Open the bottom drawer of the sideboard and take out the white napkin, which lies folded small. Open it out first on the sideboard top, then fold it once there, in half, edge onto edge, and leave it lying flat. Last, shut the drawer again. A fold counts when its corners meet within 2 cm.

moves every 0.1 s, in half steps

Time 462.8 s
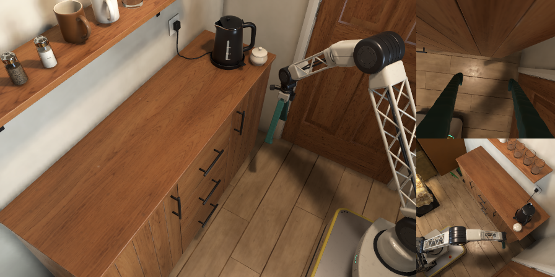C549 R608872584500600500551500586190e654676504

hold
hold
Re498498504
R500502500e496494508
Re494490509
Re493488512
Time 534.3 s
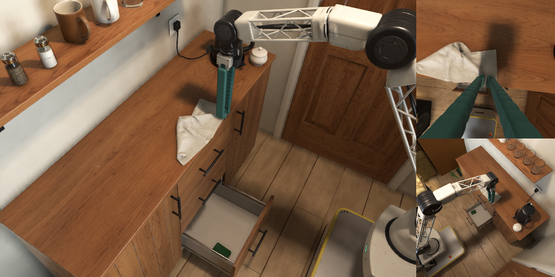C549 R522767515500600500550500587007e628629451

hold
hold
R500500500500500500495
hold
hold
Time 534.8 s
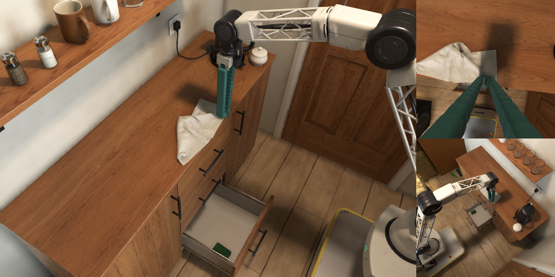C549 R522767515500600500550500587001e628629451

hold
hold
hold
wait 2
R500486500
R499472498500498500500
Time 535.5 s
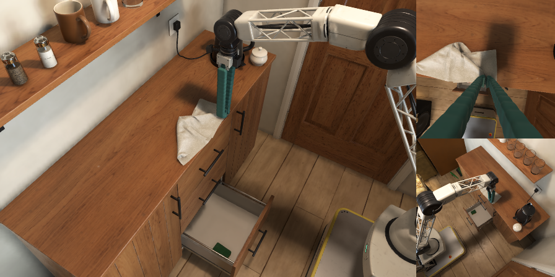C549 R522766515500600500550500587001e628629451

R489458495500492500500
R479452490500484500500
R474456486500478500500
R473464485500478500500
R478476489500482500500
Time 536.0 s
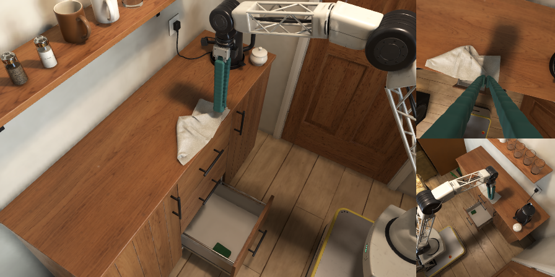C549 R518756513500600500539500592001e627629449

R486482493500486500500
R493490497
hold
R500500500498500501500
R500500500
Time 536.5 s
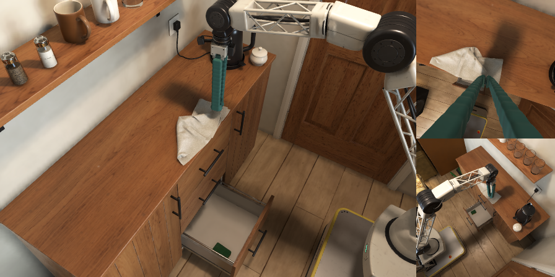C549 R515753511500600500531500595001e626630449

hold
hold
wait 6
R500498500
R494496499500494500500
R487492499500488500500
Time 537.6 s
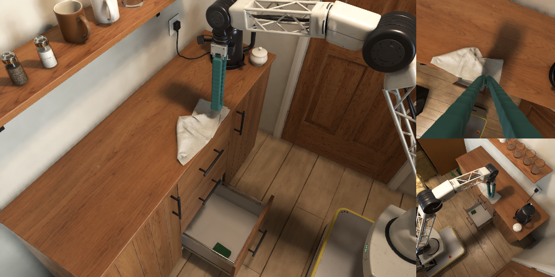C549 R514752511500600500529500596001e626630449

R479486497500480500500
R472480495500474500500
R467476494500468500500
R464476493500464500500
R462474494500462500500
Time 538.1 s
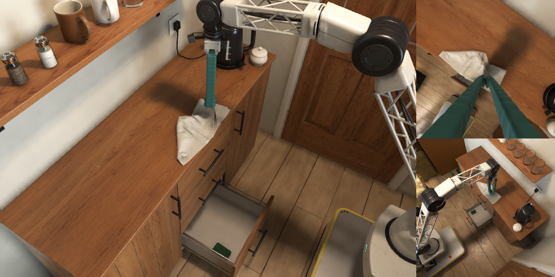C549 R506747510500600500502500600001e620634449

R462474494500462500500
R461478495500464500500
R461478495501464502500
R459480494501462502500
R459484494499462503500
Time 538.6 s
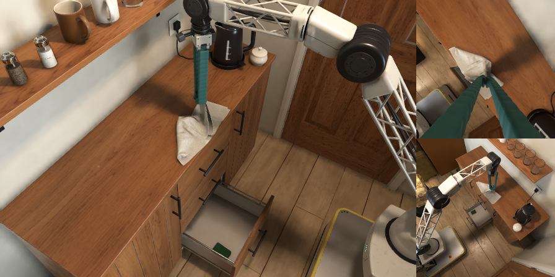C549 R495741508500600501468499595001e611641450

R457490493501464504500
R457494493503464505500
R456498491503464505500
R455500494503464505500
R455504494503464505500
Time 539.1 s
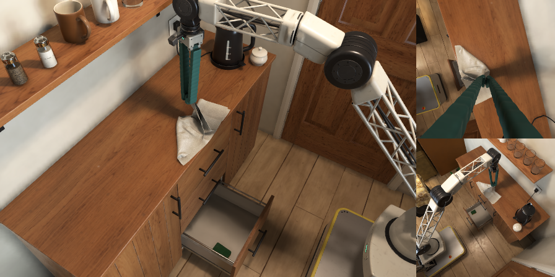C549 R484740507496600502438496579001e604646450

R454504490503462505500
R454502493504462507500
R454502493504464507500
R454508493504464507500
R451514492506464505500
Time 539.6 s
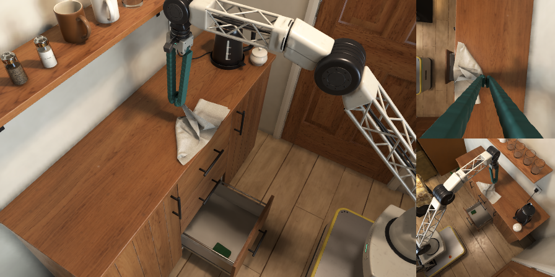C549 R471741505491600504416490553001e598652449

R451516492507464507500
R451520492508464509500
R452522494510466510500
R451526492510466510500
R451530492508466509500
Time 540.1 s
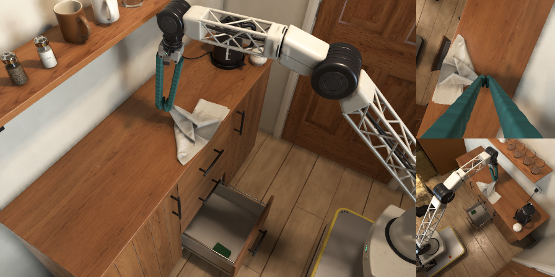C549 R458747502483598508404482523001e595653447

R451530492508466509500
R453532491511466509500
R456530491511468509500
R458530492511470509500
R461534495510472508500
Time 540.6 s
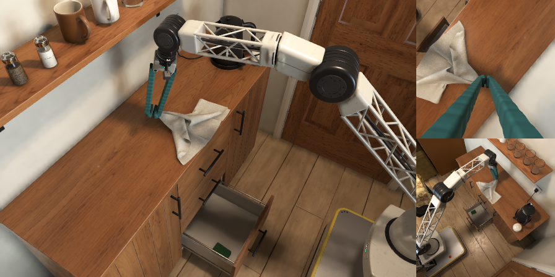C549 R446756500475596510403475492001e593654444

R465532495510474508500
R468534495510476508500
R477526494507480507500
R482518495506486505500
hold
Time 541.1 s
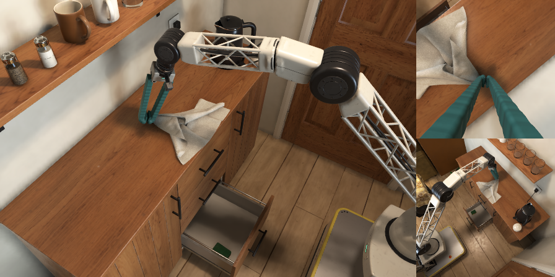C549 R439763499468594512408472473001e593654442

R496502498
hold
hold
hold
R503498501500498500516
R503496501
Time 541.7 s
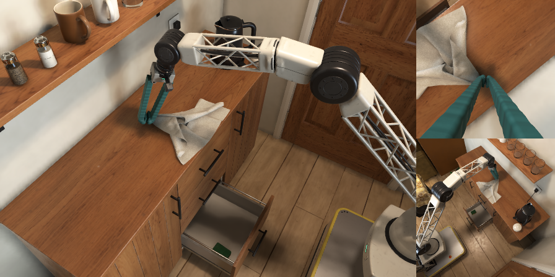C549 R439763499468594512408472473001e594653442

R502494499
R502490499
R508478497
R514464495500502500500
R522446497498508501500
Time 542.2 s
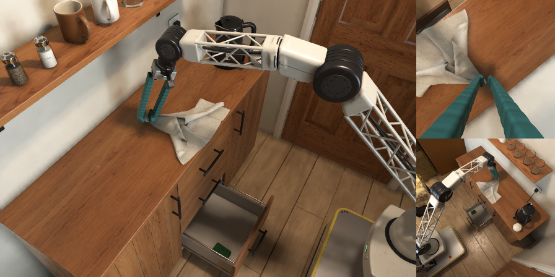C549 R441759498468594512408472473017e595651442

R527438501494516502500
R528450510491526501500
R523472516489532502500
R520484518488534503500
R518484519488536503500
